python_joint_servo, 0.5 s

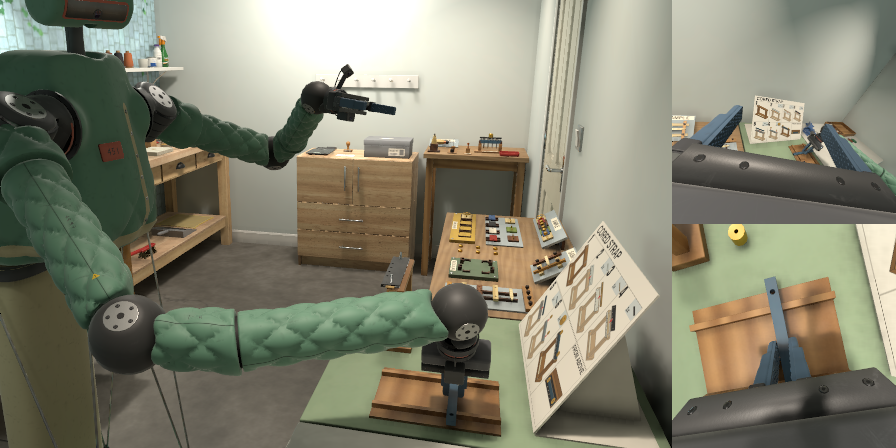R joints 55 33 -48 67 -101 86 -68, 954 -265 30, 0 43 -90, 100 0 0, 15. L joints 42 63 -28 135 38 -42 -128, 719 243 477, 87 -49 -7, -47 -87 16, 110. Torso joints 761. Base. Camera 961 -1217 597, -22 94 -27, 97 23 1
right.servo_j([0.959, 0.568, -0.844, 1.163, -1.767, 1.493, -1.193])
right.gripper.move(0.015)
left.servo_j([0.737, 1.093, -0.487, 2.354, 0.659, -0.741, -2.235])
left.gripper.move(0.110)
torso.move(0.761)
base.move(0.000, 0.000, 0.000)

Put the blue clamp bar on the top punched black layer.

right.servo_j([0.972, 0.585, -0.828, 1.235, -1.760, 1.535, -1.132])
right.gripper.move(0.000)
